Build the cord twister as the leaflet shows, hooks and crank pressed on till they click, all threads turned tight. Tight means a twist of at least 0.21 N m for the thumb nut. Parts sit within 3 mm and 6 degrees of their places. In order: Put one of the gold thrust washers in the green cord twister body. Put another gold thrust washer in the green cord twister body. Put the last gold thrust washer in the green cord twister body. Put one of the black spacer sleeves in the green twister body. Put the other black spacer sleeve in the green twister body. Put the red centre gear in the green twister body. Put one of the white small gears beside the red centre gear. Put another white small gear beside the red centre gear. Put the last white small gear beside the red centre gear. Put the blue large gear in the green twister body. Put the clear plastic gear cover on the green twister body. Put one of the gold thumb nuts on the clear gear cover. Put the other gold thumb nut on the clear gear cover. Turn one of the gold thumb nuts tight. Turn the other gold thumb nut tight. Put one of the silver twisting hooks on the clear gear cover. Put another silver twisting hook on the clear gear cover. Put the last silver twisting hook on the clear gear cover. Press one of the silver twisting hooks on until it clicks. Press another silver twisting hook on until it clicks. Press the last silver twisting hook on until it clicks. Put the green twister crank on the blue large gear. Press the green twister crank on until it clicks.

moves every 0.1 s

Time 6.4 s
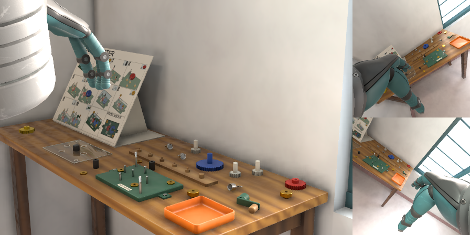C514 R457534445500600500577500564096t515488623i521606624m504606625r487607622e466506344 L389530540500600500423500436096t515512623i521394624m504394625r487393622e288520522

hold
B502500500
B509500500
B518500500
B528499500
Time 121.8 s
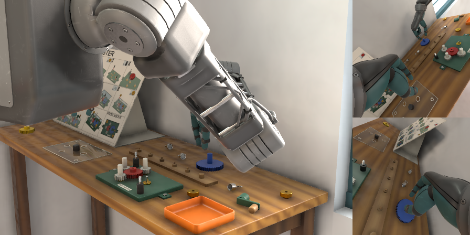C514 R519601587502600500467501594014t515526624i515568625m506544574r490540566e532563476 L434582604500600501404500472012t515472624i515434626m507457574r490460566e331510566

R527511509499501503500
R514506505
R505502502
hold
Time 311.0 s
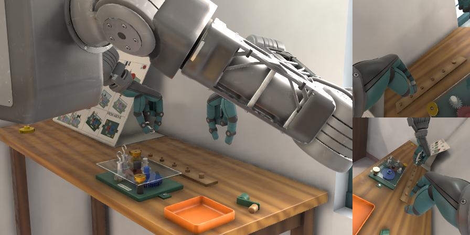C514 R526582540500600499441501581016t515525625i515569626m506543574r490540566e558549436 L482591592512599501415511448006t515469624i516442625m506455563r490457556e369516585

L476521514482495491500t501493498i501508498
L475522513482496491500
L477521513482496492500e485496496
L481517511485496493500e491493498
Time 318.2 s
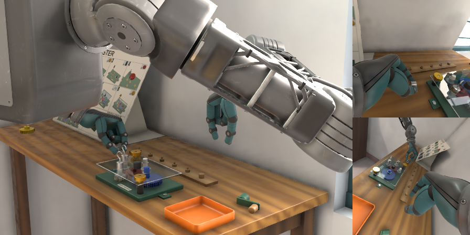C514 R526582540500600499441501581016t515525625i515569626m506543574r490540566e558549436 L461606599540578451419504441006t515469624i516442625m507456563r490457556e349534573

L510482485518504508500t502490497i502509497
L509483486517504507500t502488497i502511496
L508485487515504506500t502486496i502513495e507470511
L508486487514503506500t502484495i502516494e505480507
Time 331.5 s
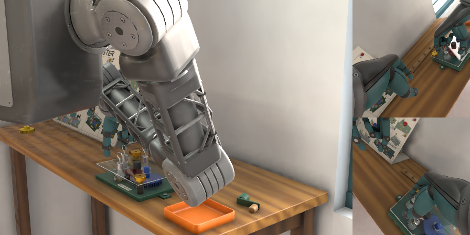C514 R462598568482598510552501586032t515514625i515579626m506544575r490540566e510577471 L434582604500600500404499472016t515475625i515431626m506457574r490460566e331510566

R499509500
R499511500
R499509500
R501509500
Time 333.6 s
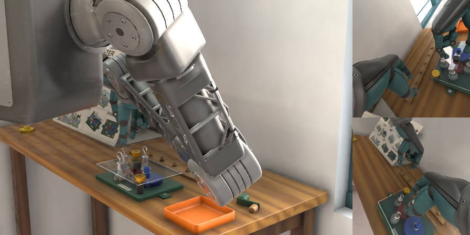C514 R473589561485599507532498595020t515522625i516571626m506543574r490540566e523575465 L469586600499600500400499500016t515475625i515431626m506457574r490460566e362512584

R534507480501481496500t500507499i500493499m500500499r500500499 L529503497500507499500
R534508479501481496500t500502500i500498500m501500500r500500499e540484466 L514503498
R534508479501481496500t501506499i501493499m500500499 L505501499
R534508479501481496500t500498500i500502500m500500501
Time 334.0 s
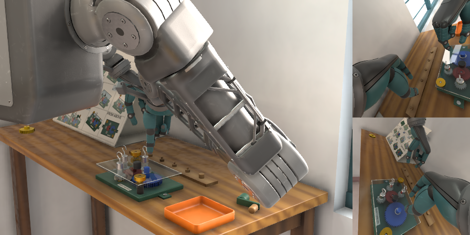C514 R487592553489599506505495600013t515527624i516566625m507543574r490540566e539569452 L477587599500600500400500506016t515475625i515431626m506457574r490460566e369514585

R534509479501481496500i499502500r500500501
R534508479501480496500
R534508479501480495500
R535508480501481495500
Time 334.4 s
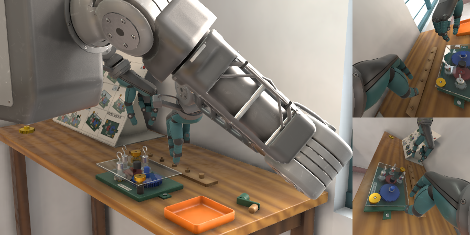C514 R501595544494600505477494597016t515525624i515568625m506543575r490540566e551559438 L477587599500600500400500506016t515475625i515431626m506457574r490460566e369514585

R535508480501481496500
R535508479500481496500
R534509479500481496500
R534509479501481495500
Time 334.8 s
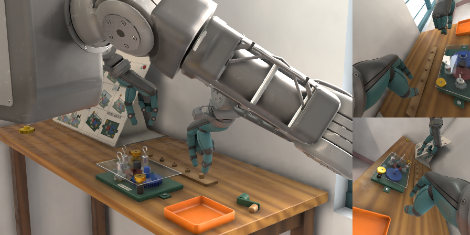C514 R515598536499600505452495587016t515525624i515568625m506543575r490540566e558548428 L477587599500600500400500506016t515475625i515431626m506457574r490460566e369514585

R534508479501480495500
R534508478501480495500
R534509479501481496500
R533509479501481496500
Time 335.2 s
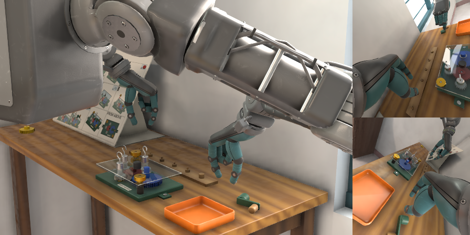C514 R529602527504600508430497571016t515525624i515568625m506543575r490540566e561540421 L477587599500600500400500506016t515475625i515431626m506457574r490460566e369514585

R532508480501482496500
R526506484501485496500
R520505488500488497500
R510503493
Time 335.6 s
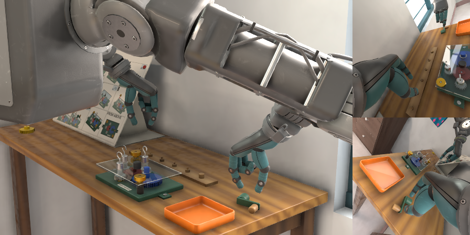C514 R540604520506599510416500554016t515525624i515568625m506543575r490540566e562537418 L477587599500600500400500506016t515475625i515431626m506457574r490460566e369514585

R504501498
hold
hold
R500506494
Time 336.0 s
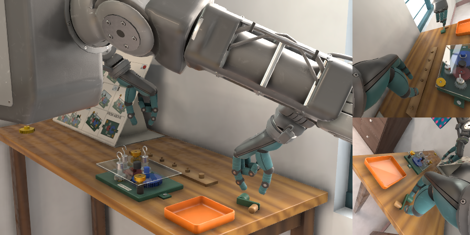C514 R541605520507599510415500553016t515525624i515568625m506543575r490540566e562537418 L477587599500600500400500506016t515475625i515431626m506457574r490460566e369514585

R500513489500499500500
R500517488
R500517492
R500517496
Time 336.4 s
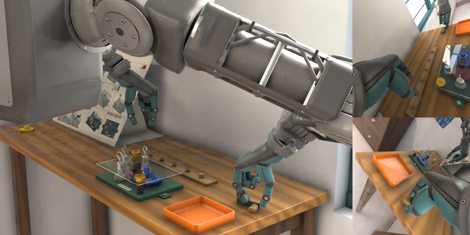C514 R541611515507599510415500552016t515525624i515568625m506543575r490540566e561537416 L477587599500600500400500506016t515475625i515431626m506457574r490460566e369514585

R500515499
R500510500
hold
hold
Rt500505500i500496500
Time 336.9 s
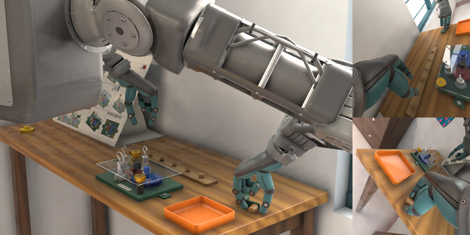C514 R541614515506599511414500552016t515525624i515568625m506543575r490540566e560539416 L477587599500600500400500506016t515475625i515431626m506457574r490460566e369514585

hold
R500502500500500499500
Rt500504500i500495500
Rt500503500
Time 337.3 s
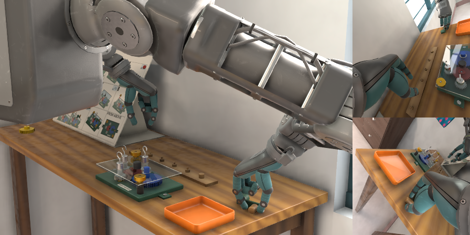C514 R541614516507599511414500552010t515530624i515565625m506543575r490540566e560539416 L477587599500600500400500506016t515475625i515431626m506457574r490460566e369514585

Rt500503500i501495500
Rt500504500i501494500
Ri501493500
R502503498t500504500i501492499
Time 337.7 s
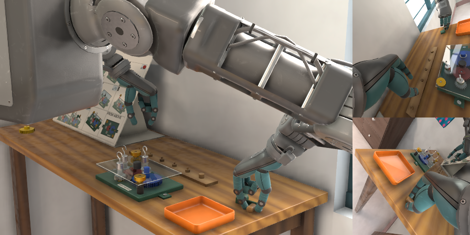C514 R541614516506599511414500552005t515534624i515563627m506543575r490540566e560539416 L477587599500600500400500506016t515475625i515431626m506457574r490460566e369514585

Rt500499500i501491499
Rt500506498i501489497m500500499r500500499
Rt501514495i503483494m500500497r500500497
Rt502522492i504479491
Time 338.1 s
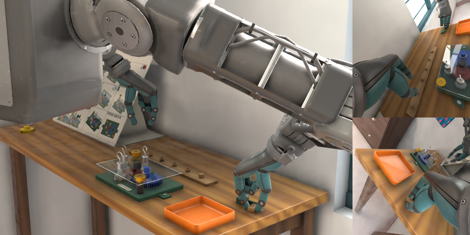C514 R541614516506599511414500552003t515534624i515560626m506543573r490540565e560539416 L477587599500600500400500506016t515475625i515431626m506457574r490460566e369514585

Rm500500497r500500497
Ri503479492m500500497r500500497
Rm500500497
Rm500500497r500500497
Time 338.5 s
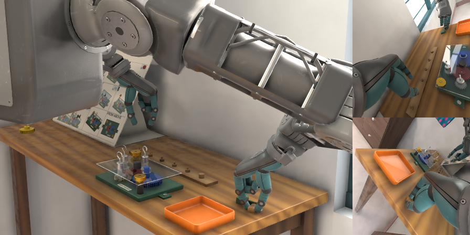C514 R541614516507599511414500552002t515535624i515560626m506544570r490540561e560539416 L477587599500600500400500506016t515475625i515431626m506457574r490460566e369514585

hold
Rm500500497r500501497
R500498499499500500500
R498488500498501501500m500500497r500501498
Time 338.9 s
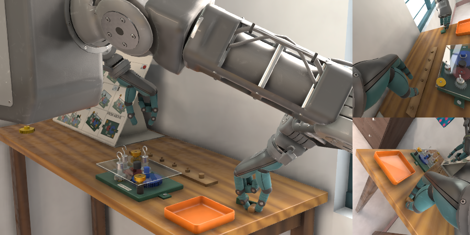C514 R541614516507599511414500552002t515535624i515559626m507544566r490541558e560539416 L477587599500600500400500506016t515475625i515431626m506457574r490460566e369514585

R493481504495502504500t502517494i503482493m500500497r500501498
R487482510491503509500t502511497i502488496
R482487514488504512500t502509498i502490497m500501498r500501499
R480490514486504514500r500501499
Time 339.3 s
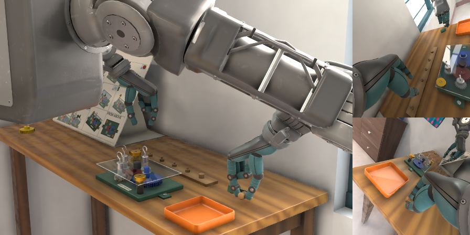C514 R535607519494600497417496556003t515534625i516560626m507544563r490543556e561541421 L477587599500600500400500506016t515475625i515431626m506457574r490460566e369514585

R480491513486504514500t501510497
R480491513486504514500
R479491514486504514500e498509528
R479491514486504514500
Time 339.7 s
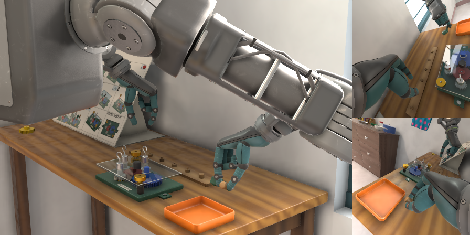C514 R527603523476595481421492561004t516534624i516560626m507545563r490543556e560546432 L477587599500600500400500506016t515475625i515431626m506457574r490460566e369514585

R480491514486505513500
R480492513486505513500
R480492513486504514500
R480492513486504514500
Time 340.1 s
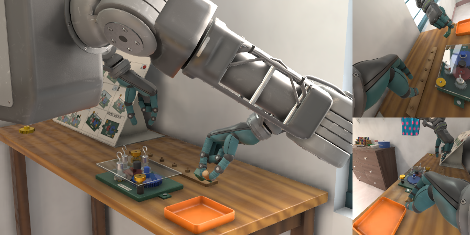C514 R518599528457583465427491567004t516534624i516560626m507545563r490543556e557550443 L477587599500600500400500506016t515475625i515431626m506457574r490460566e369514585

R479492513486504514500
R479493513486505514500
R479493513486505514500
R479493512486504514500
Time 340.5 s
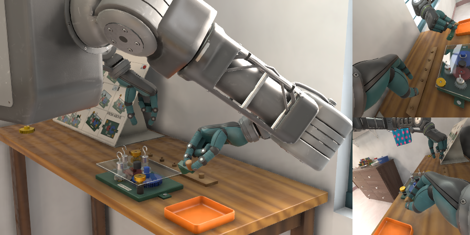C514 R508595533438562452434491575004t516534624i516560626m507545563r490543556e553554451 L477587599500600500400500506016t515475625i515431626m506457574r490460566e369514585

R479493512486504514500
R479493512486504514500
R479494512486505513500
R478495512486505513500e488508513
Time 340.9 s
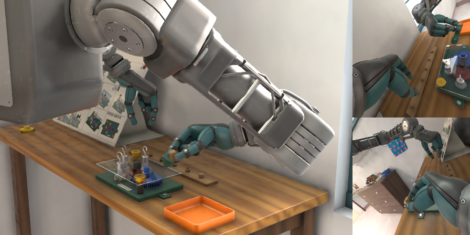C514 R499591538425538446440494580004t516534624i516560626m507545563r490543556e548558458 L477587599500600500400500506016t515475625i515431626m506457574r490460566e369514585

R478498511486505514500e487509512
R479502511487504514500
R482505509488504512500
R486505507491503509500
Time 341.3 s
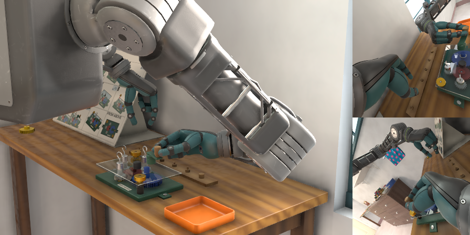C514 R490591542417514446445499584004t516534624i516560626m507545563r490543556e542562463 L477587599500600500400500506016t515475625i515431626m506457574r490460566e369514585

R491504505494502506500
hold
hold
hold
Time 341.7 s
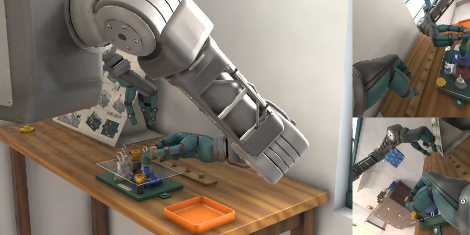C514 R489592543416509446446500584004t516534624i516560626m507545563r490543556e540564464 L477587599500600500400500506016t515475625i515431626m506457574r490460566e369514585

hold
R500502499502500497500
R500504499504500495500t502511497
R500507499
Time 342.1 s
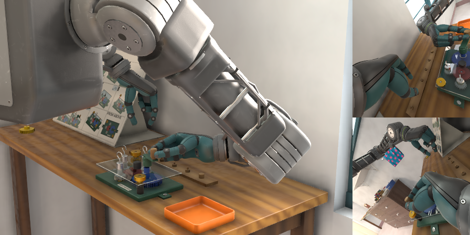C514 R489593543417514447446499584004t516534624i516560626m507545563r490543556e540564463 L477587599500600500400500506016t515475625i515431626m506457574r490460566e369514585

R499509500
R499511500
R499510501
R500507500
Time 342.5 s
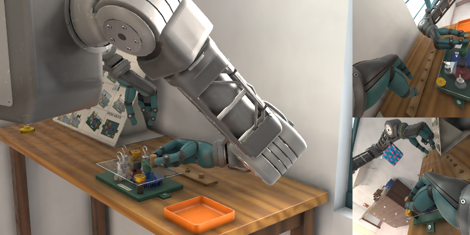C514 R488597543417514447446499584003t516534624i516560626m507545563r490543556e539564464 L477587599500600500400500506016t515475625i515431626m506457574r490460566e369514585

hold
R500501500500500499500t501512496
R500501500t501514496i501487496
Rt501511497i501490497
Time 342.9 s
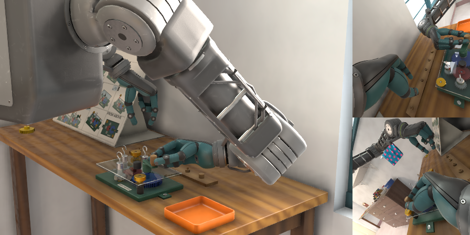C514 R488597543417515447446499584003t516534625i516559626m507545563r490543556e539564464 L477587599500600500400500506016t515475625i515431626m506457574r490460566e369514585

Rt500504499i500497499
Rt500499500i500501500
Rt500497500i500503500
Rt500495500i500505500
Rt500492499i500509499m500499505r500498504
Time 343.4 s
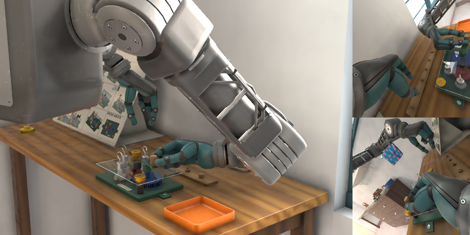C514 R488597543417515447446499584008t516531625i516563626m507545563r490543556e539565464 L477587599500600500400500506016t515475625i515431626m506457574r490460566e369514585

Rt499495499i499506499m500499504r500499505
Rt499498500i499502500m500499508r500499505
R501498501t499498500i499501500m500500506r500499506
R505490504i500501500m500500506r500499505
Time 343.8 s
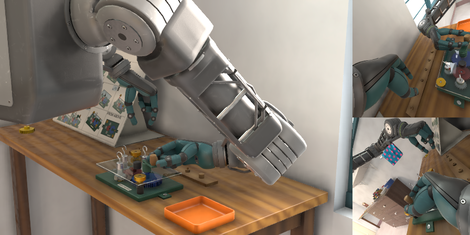C514 R488597543417515447446499584016t515525624i515569626m507543571r490541562e539564464 L477587599500600500400500506016t515475625i515431626m506457574r490460566e369514585

R509482507502499499500m500500502r500499504
R508479508507497495500m500500502
R503480506511495491500e512486506
R498482504514493488500
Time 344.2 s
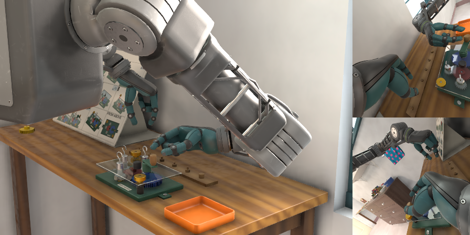C514 R491590546420525445443496582017t515524624i515570626m507543574r490540566e542561466 L477587599500600500400500506016t515475625i515431626m506457574r490460566e369514585

R497482502515493487500
R496482502515493488500
R496482502515493488500
R496485502515493488500
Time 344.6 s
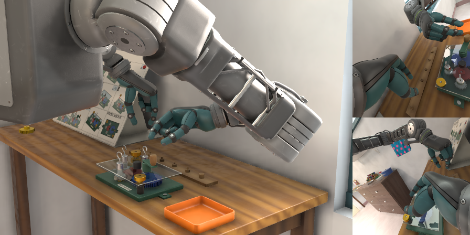C514 R490584546432549446434490574017t515524624i515570626m507543574r490540566e546555468 L477587599500600500400500506016t515475625i515431626m506457574r490460566e369514585

R496487502515493488500
R496491502515493488500
R496494501515493487500
R496498501515493487500e507489502
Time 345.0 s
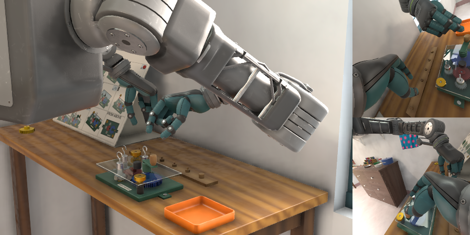C514 R489581548448571453425488565017t515524624i515570626m507543574r490540566e549552469 L477587599500600500400500506016t515475625i515431626m506457574r490460566e369514585

R497500500515493488500
R497504500515493488500
R496507500515493488500
R496510499515493488500
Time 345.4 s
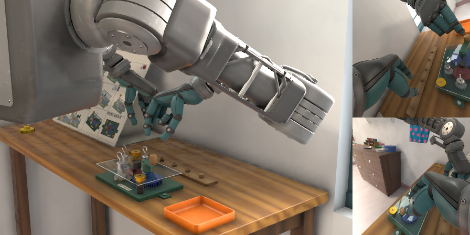C514 R488583548466587465417489555018t515524624i515570626m507543574r490540566e551549469 L477587599500600500400500506016t515475625i515431626m506457574r490460566e369514585

R497512499515493488500
R497514499515493487500
R497515499515493487500
R496514499514493488500
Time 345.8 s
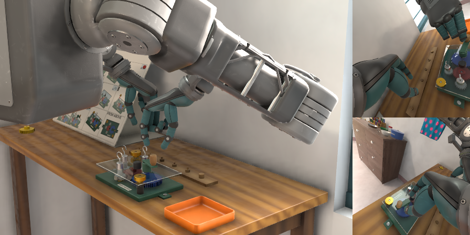C514 R488588548483597480411494545018t515524624i515570626m507543574r490540566e552548467 L477587599500600500400500506016t515475625i515431626m506457574r490460566e369514585

R497514499513493489500
R498511499511494491500
R499508499508496494500
R499504499505498497500
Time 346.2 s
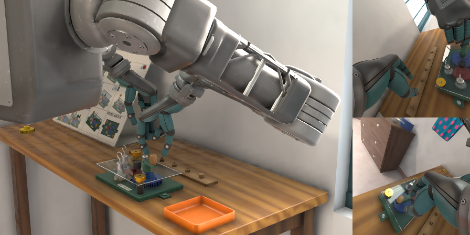C514 R487593549499600498407500536018t515524624i515570626m507543574r490540566e552549465 L477587599500600500400500506016t515475625i515431626m506457574r490460566e369514585

hold
hold
hold
R500504501
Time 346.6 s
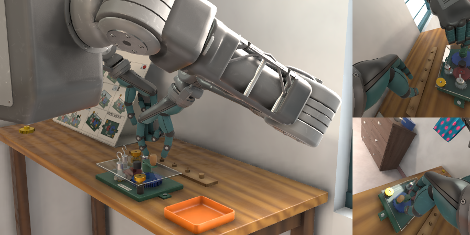C514 R487594549500600500407500536018t515524624i515570626m507543574r490540566e553549464 L477587599500600500400500506016t515475625i515431626m506457574r490460566e369514585

R500509501
R500511500
R500510500
R500510500e500500500
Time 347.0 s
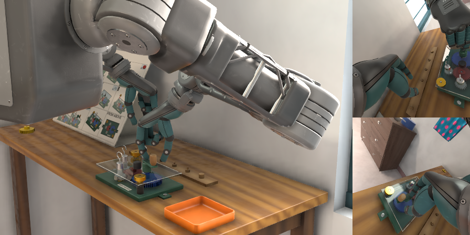C514 R487596549499600500407499536017t515524624i516568625m507543574r490540566e552550464 L477587599500600500400500506016t515475625i515431626m506457574r490460566e369514585

R501514499
R502517498
R503519497
R503519497i498505502
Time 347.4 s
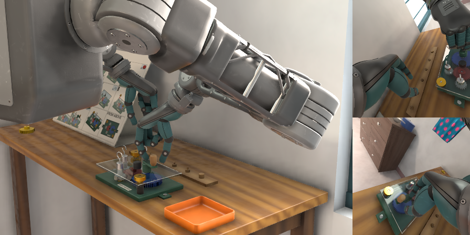C514 R486597550497600501407497535015t515524624i516565624m507543574r490540566e552550464 L477587599500600500400500506016t515475625i515431626m506457574r490460566e369514585

hold
Ri498507502
Ri498509503
R504516496 L498499500t500505500i500495500
R504506496i497510503 L490495502t500513500i500487500
R504494496t500493500i497518502 L480491506
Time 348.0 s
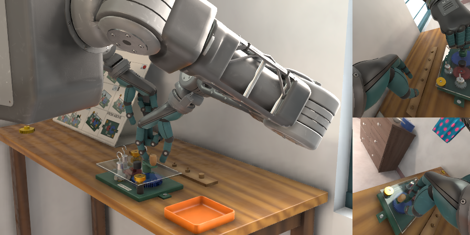C514 R487597549497600501407497535017t515524624i515568625m507543574r490540566e552550464 L476586599500600500400500506024t515480625i515426626m506457574r490460566e368514585

R507480492t500488500i498524500 L470487509
R511468488 L465485511
R523470476i501502499 L469486510
R531478466i502493500 L477490507e481494493
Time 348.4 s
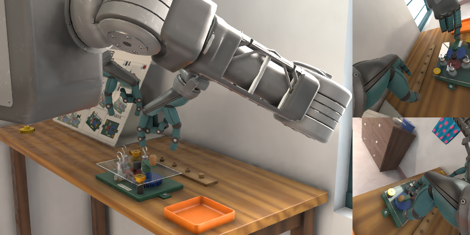C514 R490588546499600500407499536039t515513624i513590625m507543574r490540566e557545459 L464581603500600500400500506035t515488625i515418626m506457574r490460566e356512582

R536484461 L487495503e492494497
R534485462
R528488469
R521491477i500499500
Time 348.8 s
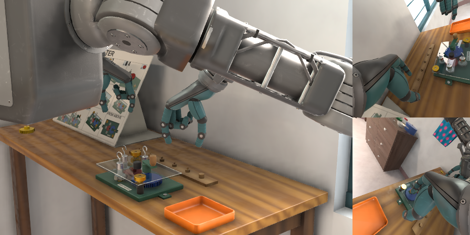C514 R505581529500600500407500536036t515512624i515582625m507543574r490540566e563539441 L460579604500600500400500506035t515488625i515418626m506457574r490460566e353510581

R512496488
hold
hold
hold
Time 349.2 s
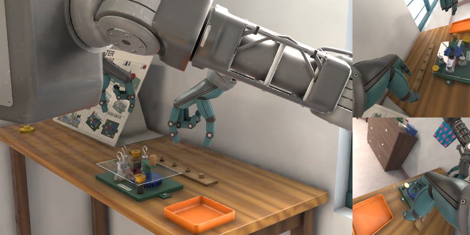C514 R508580526500600500407500536036t515512624i515582625m507543574r490540566e564537438 L459579604500600500400500506035t515488625i515418626m506457574r490460566e353511581

hold
hold
hold
hold
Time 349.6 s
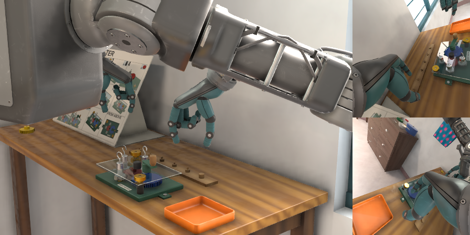C514 R508580526500600500407500536036t515512624i515582625m507543574r490540566e564537438 L459579604500600500400500506035t515488625i515418626m506457574r490460566e353511581

hold
hold
hold
hold
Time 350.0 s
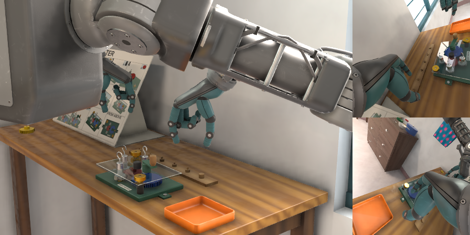C514 R508580526500600500407500536036t515512624i515582625m507543574r490540566e564537438 L459579604500600500400500506035t515488625i515418626m506457574r490460566e353511581

done
